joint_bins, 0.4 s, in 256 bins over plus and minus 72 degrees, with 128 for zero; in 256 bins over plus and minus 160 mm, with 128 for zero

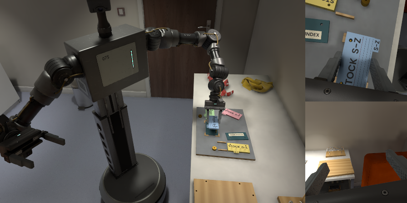R joints -10 50 60 131 -63 11 -113, 433 -450 1304, 87 49 -7, 49 -83 27, 110. L joints 65 70 -98 109 -35 -9 -111, 456 374 925, 30 -36 -88, -76 -65 1, 54. Torso joints 873. Base. Camera 974 -445 1778, -64 48 -60, 64 77 -7

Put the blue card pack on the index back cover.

128 128 128 128 128 128 128 255 126 127 128 126 130 128 127 103 128 128 128 128
